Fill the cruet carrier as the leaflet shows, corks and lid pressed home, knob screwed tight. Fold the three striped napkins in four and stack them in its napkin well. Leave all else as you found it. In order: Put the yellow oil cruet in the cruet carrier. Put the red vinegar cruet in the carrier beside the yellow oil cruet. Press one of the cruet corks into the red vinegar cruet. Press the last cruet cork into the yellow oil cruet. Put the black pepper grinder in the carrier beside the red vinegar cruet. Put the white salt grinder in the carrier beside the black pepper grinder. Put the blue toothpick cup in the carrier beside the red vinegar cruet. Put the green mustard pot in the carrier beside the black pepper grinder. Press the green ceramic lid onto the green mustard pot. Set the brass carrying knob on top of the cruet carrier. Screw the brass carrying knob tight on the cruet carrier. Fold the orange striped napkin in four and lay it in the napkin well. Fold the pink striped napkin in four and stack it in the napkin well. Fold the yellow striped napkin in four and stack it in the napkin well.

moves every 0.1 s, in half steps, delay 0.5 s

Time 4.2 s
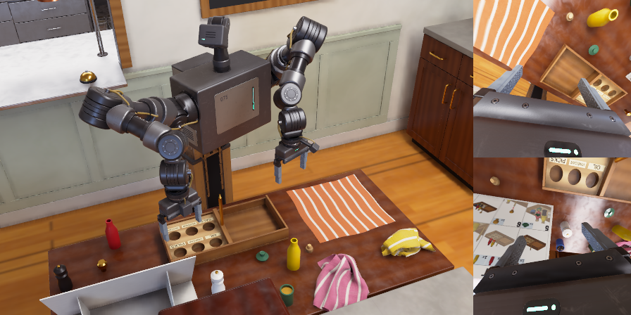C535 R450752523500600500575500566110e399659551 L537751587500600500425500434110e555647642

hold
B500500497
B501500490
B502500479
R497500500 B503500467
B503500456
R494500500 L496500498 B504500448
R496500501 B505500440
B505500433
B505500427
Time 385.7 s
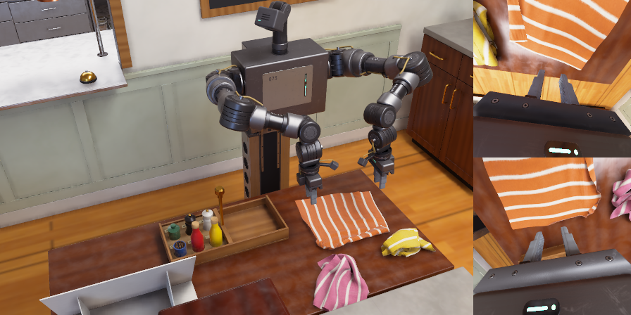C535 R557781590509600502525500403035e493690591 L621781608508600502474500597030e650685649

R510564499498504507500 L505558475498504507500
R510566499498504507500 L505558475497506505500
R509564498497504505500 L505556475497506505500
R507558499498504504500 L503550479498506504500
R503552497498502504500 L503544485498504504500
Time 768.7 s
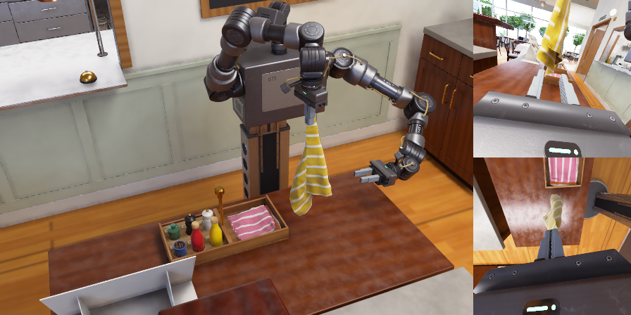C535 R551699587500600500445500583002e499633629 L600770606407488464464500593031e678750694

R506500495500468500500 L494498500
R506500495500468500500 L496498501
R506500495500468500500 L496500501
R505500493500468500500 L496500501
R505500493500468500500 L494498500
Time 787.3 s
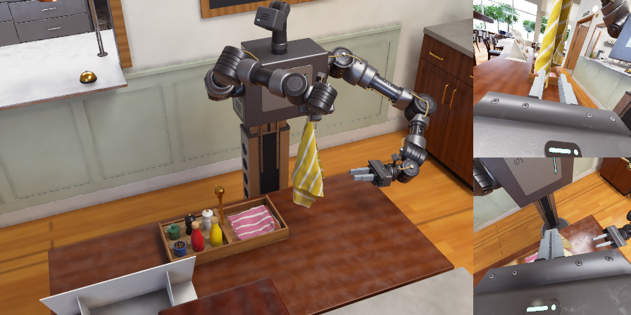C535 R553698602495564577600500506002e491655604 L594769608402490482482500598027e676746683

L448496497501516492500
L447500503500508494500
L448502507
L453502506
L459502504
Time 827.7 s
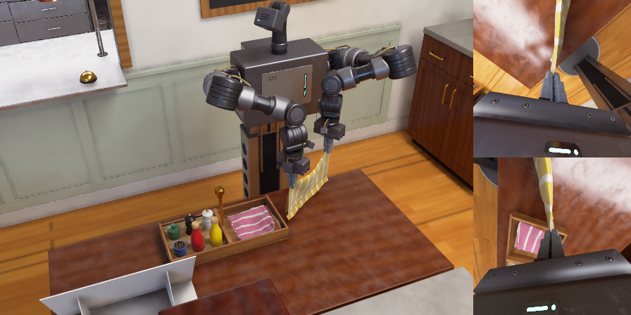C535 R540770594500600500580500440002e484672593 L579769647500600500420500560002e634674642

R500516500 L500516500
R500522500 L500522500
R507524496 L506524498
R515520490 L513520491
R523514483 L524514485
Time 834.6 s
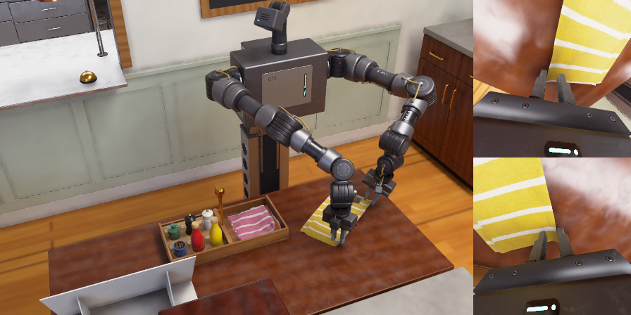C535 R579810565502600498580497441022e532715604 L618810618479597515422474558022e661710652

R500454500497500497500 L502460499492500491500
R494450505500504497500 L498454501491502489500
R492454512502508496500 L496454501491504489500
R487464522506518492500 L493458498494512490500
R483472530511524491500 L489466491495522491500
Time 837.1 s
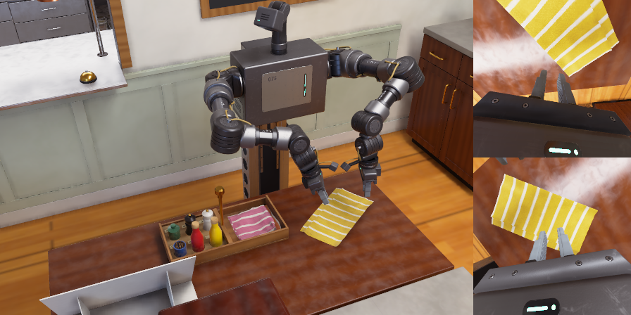C535 R571786596543590493489497401022e484707585 L608787601507600500510500599022e639686641

R495500544498538488500e575482515 L473502478499538498500
R494500539498536488500e585474523 L476502481499534498500
R497498531499528490500e576472522 L480500486500528500500
R497502521499518493500e561478519 L488502492500518500500
R499496508499510496500e537478513 L494496492498510501500
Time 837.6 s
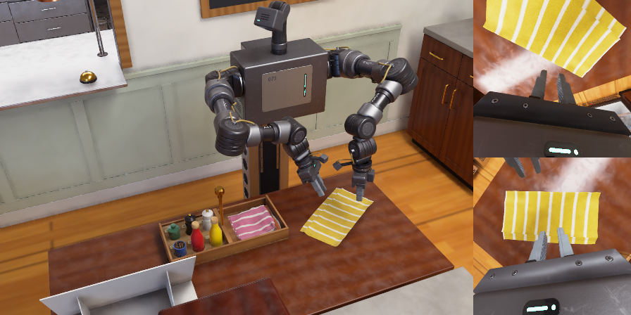C535 R569786607547585476458497409022e491709586 L601787596506600498542500591022e632686638

hold
hold
hold
R500504500500500500524 L498506501500500500528
R502510499 L498516501501500502500
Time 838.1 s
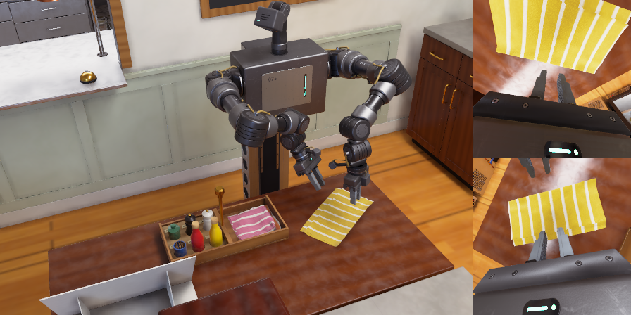C535 R569786614548581465441500419022e506703590 L597787593506600496560500580022e628686636

R505520496499500498500 L498530501503500503500
R506526495497498497500 L499542498504500505500
R506532495497498497500 L499550498504500505500e498534491
R506532495497498497500 L499554498504500505500
R508534494497500497500 L497552500504500505500
R508534494496500495500 L498548501e509556495
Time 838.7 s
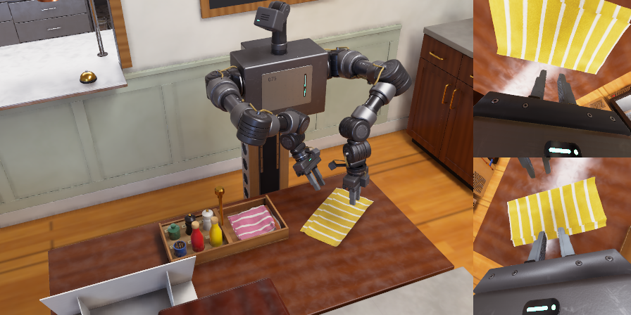C535 R569788614547581465440500420039e507705590 L597789593505600496560500580038e628688635

R508534494 L500542500501500504500e512550498
R506534495496498495500 L501536502
R506532495 L500530500
R505530496499498496500 L498528501
R505522496499500496500 L497520500
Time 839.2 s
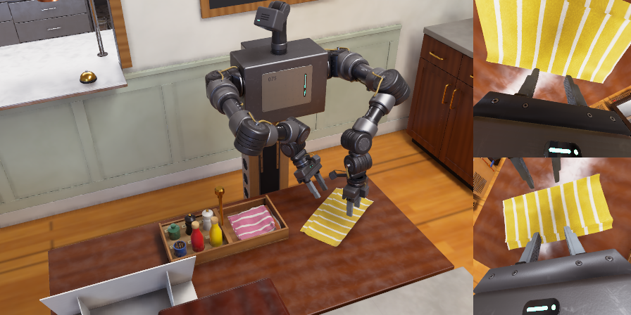C535 R570795612550579463441500419046e504716590 L596801593501600500560500580050e627698633

R503514497 L500514500
R502506499499500498500
hold
hold
hold
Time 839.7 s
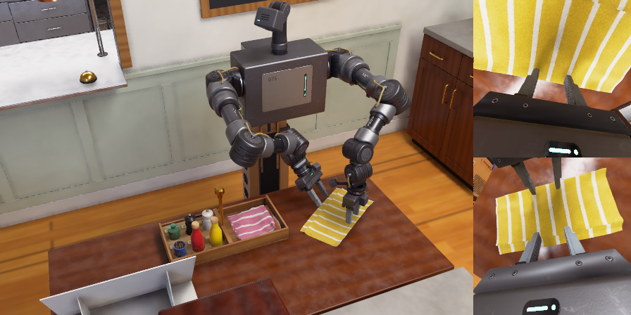C535 R572803611552576462442500419046e498725589 L596809593499600500560500580050e628705633

hold
R501500502 L500502500
L500504500
L500506500
R500500500 L500504500
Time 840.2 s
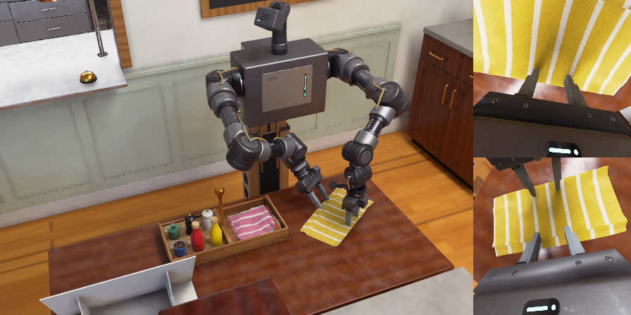C535 R572804610553576462442500419046e498727589 L596811593499600500560501580050e628706633

L500506500
L500506500
hold
hold
hold
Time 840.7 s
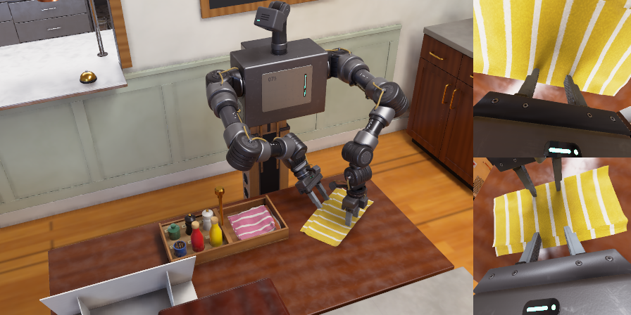C535 R572804610553576462442500419046e498727589 L596811593499600500560500580050e628706633

L500502500500500500497
L500504500
hold
L498504501500500500497
hold
L500506500500500500497
hold
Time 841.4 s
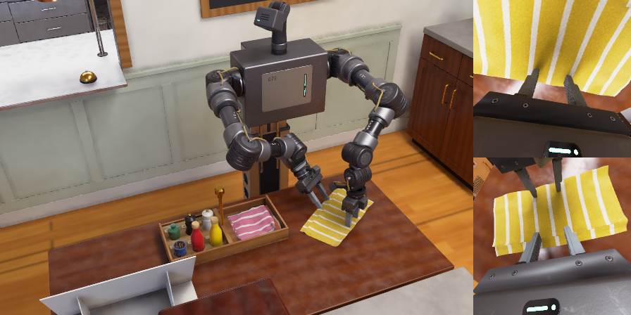C535 R572804610553576462442500419046e498727589 L596812593500600500560500580050e628707633

L500504500500500500497
hold
L500506500500500500497
hold
L501504502500500500497
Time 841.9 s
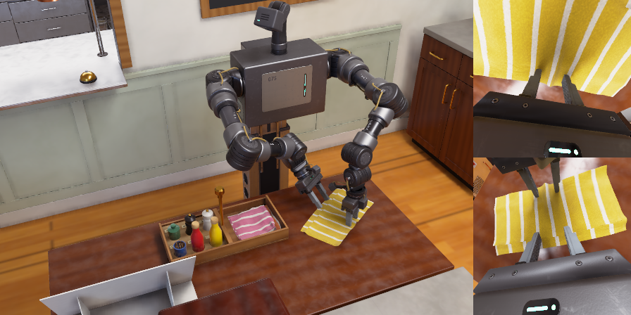C535 R572804610553576462442500419046e498727589 L596812593500600500560500580042e627707633

hold
L500506500500500500497
hold
L500506500500500500497
hold
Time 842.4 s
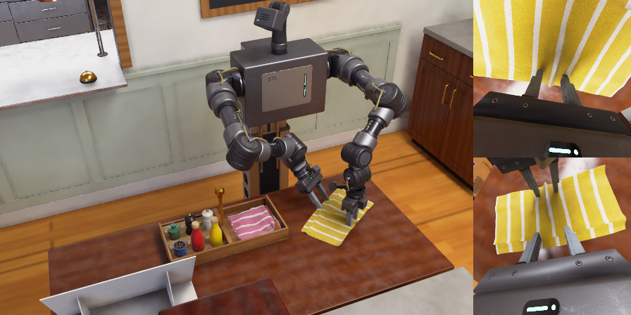C535 R572804610553576462442500419046e498727589 L596812593500600500560500580033e627707633

L501504502501500502497
hold
L500506500500500500497
hold
L500506500500500500497
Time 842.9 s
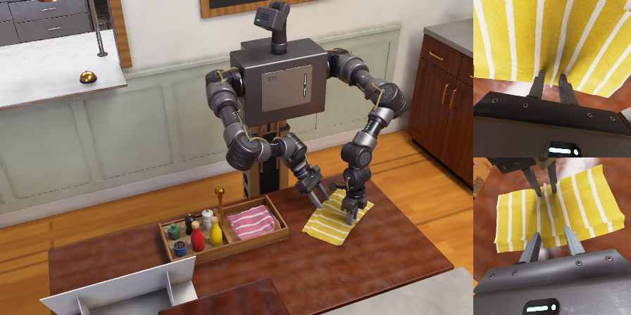C535 R572804610553576462442500419046e498727589 L596812593500600500560500580028e627707633

hold
L501504502500500500497
L501506502
L501506502500500500497
hold
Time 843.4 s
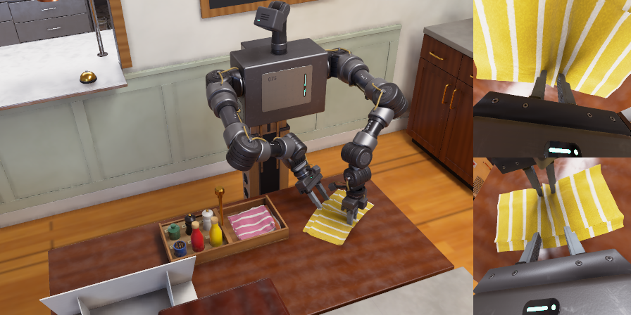C535 R572804610553576462442500419046e498727589 L596812593500600500561500580019e627707633

L500504500501500502497
hold
L500506500500498500497
hold
L501506502500500500497
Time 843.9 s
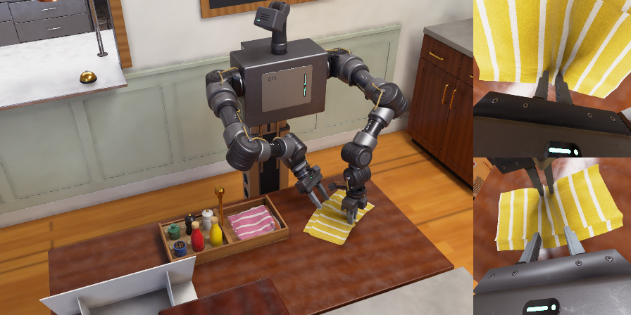C535 R572804610553576462442500419046e498727589 L596812593500600500561500579014e627707633

hold
hold
hold
hold
R502502499
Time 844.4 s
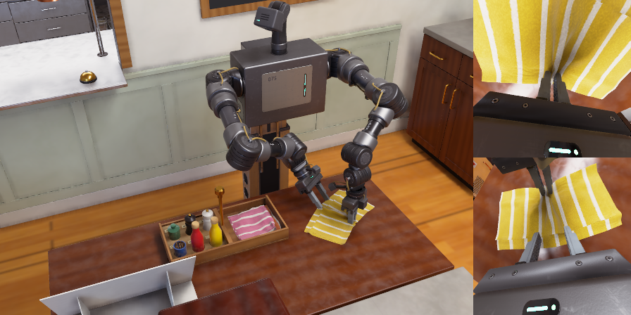C535 R572804610553576462442500419046e498727589 L596812593500600500560500580003e627707633

R503504497
R505508496
R506512495
R506514495
R505516496
R502516496
R502516499
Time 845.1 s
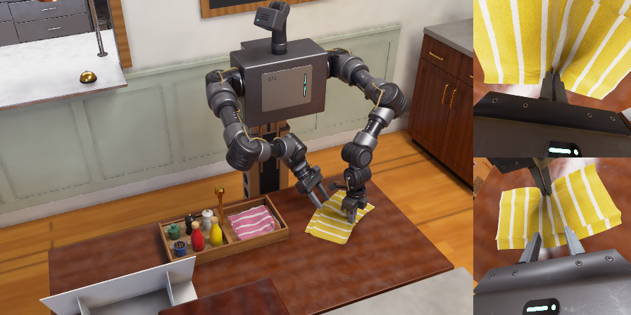C535 R573805610553576462442500419046e498727589 L596812593500600500561500580003e628707633

R502512499
R500508500
hold
hold
hold
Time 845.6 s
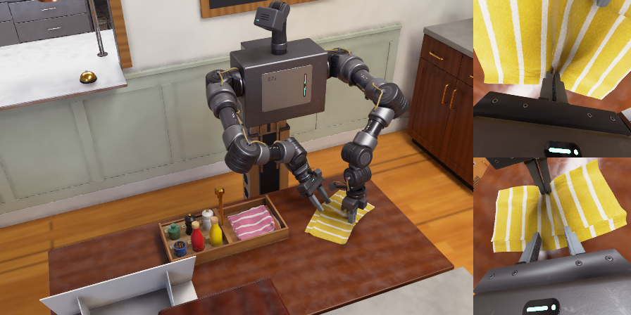C535 R574808609553576462442500419046e496731590 L596812593500600500561500580003e628707633

R502502499
R502504499
R500506500
R500506500
R500506500
R502506499
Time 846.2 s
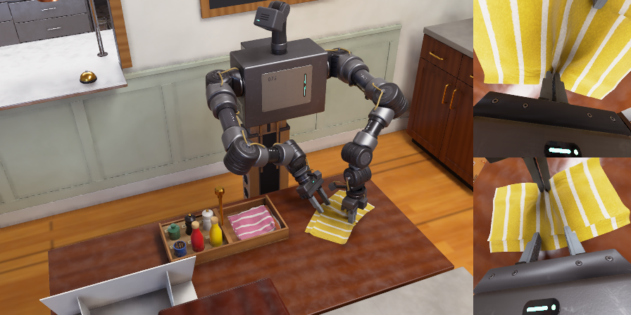C535 R574810609553576462442500419046e496732590 L596812593500600500561500580003e628707633

R500506500
hold
hold
R500506500501500502497
hold
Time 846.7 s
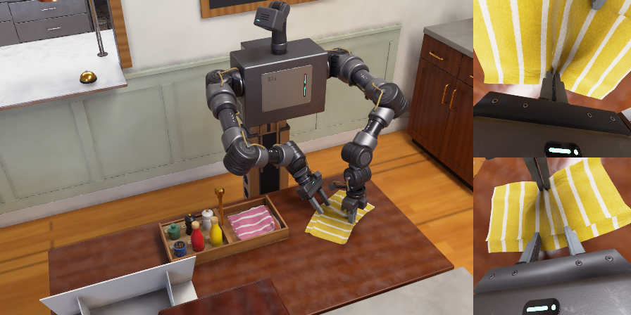C535 R574811609553576462442500419046e495732590 L596812593500600500561500580003e628707633

hold
R500506500500500500497
hold
R500506500501498502497
R502506499501498502500
R502506499501500502497
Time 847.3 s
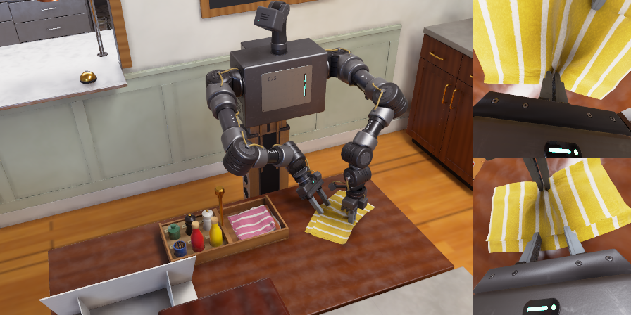C535 R574811609553575462442500419043e495732590 L596812593500600500561501580003e628707633

hold
R500504500501500502497
R500506500
R500506500500500500497
hold
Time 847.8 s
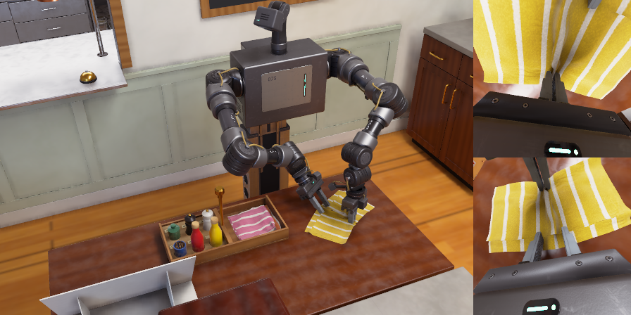C535 R574811609554575462442500418035e495733590 L596812593500600500561501580003e628707633

R500506500501500502497
hold
R501506502501498502497
hold
R500506500500500500497
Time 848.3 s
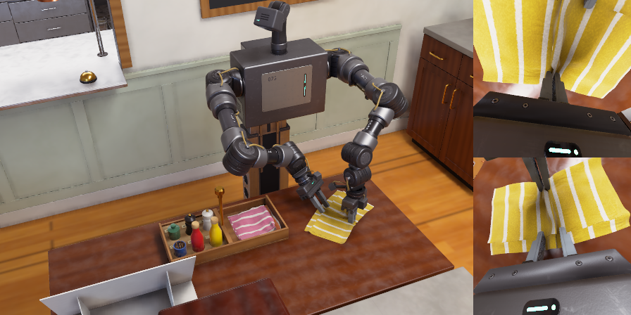C535 R574811609554575461442500419029e495733590 L596812593500600500561500580003e628707633

hold
R500506500501500502497
hold
R501504502501500502497
hold
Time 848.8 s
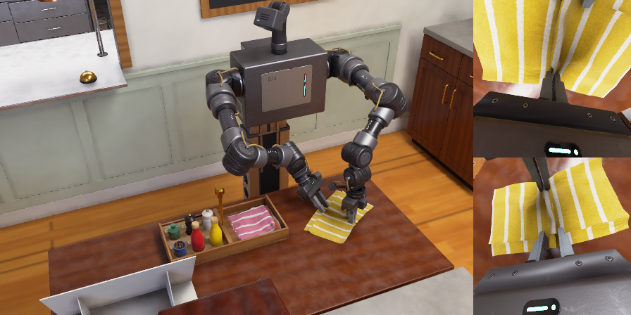C535 R574811609554575462442500418020e495733590 L596812593500600500561500580003e628707633

R501506502501500502497
hold
R500506500501500502497
hold
hold
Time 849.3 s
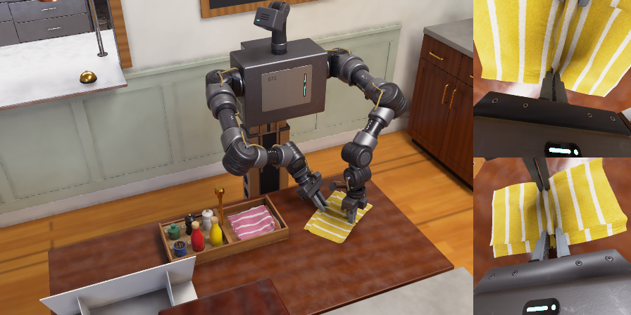C535 R574811609553575461442500419015e495733590 L596812593500600500561500580003e628707633

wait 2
R500506500500498500497 L501506502500500500497
R500506500500498500505
R500506500501500502505
L500506500503498500505
R500506500
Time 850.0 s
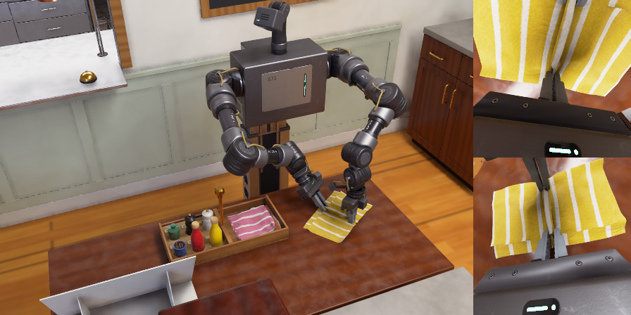C535 R574811609553575462442500419010e495733590 L596812593500600500561501580003e628707633

L500506500500500500500
hold
L501506502500500500500
hold
hold
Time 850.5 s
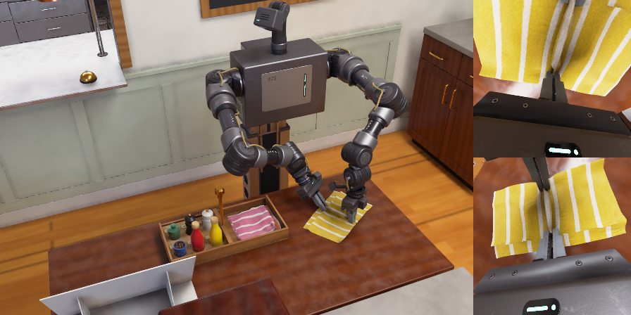C535 R574811609553575462442500419005e495733590 L596812593500600500560500580003e627707633

hold
R500502500 L500502500
R500498500 L500498500
R500490500500500500500 L500488500
R500480500500500500505 L501478502500498500500
R500472500500500500505 L501472502
R501468502500502500500 L498470501500498500500
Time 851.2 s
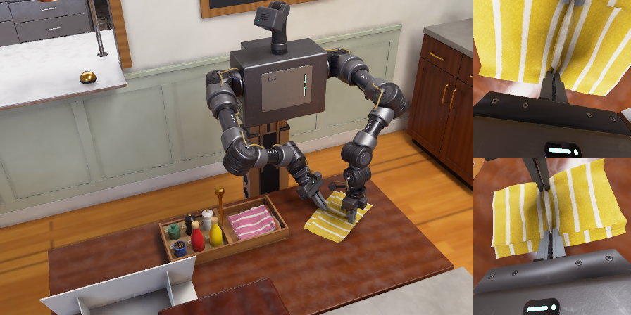C535 R574811609553576462442500419004e495733590 L596812593500600500560500580003e627707633

R501468502 L500468500500498500500
R500470500 L500468500
R502468499500498500500 L503466500500498500500
R503466500 L501466502
R503462500 L504462502500496500500
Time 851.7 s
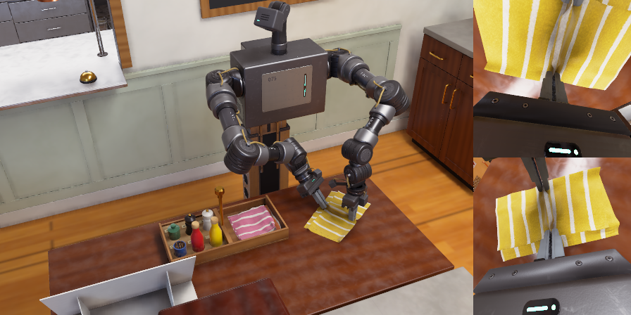C535 R574806609553576462442500419003e496729589 L596807593500600500560500580003e629703633

R504462502500498500500 L505462503
R506462500 L507462502
R504464499500498500500 L506462500500498500500
R503464497500498500500 L504462502502496499500
R503464500500496500500 L504462502
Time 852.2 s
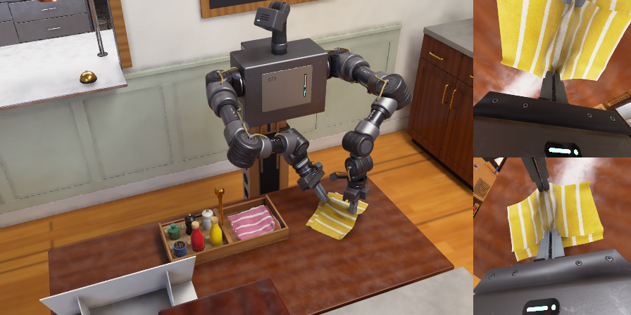C535 R574798609553576462442500419003e499722589 L596799593500600500558500581003e630698634

R503462500 L504462502500498500500
R503464500500498500500 L505464503500498500500e505470509
R503472500500498500500 L505472503e504476507
R503480500 L503482500500498500500e501484504
L500492500
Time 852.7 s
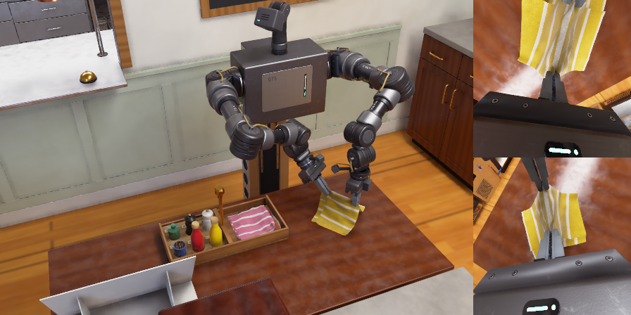C535 R575789609554576463444500417003e501714588 L598790593500600500556500583003e632691636

hold
L500500500
hold
hold
hold
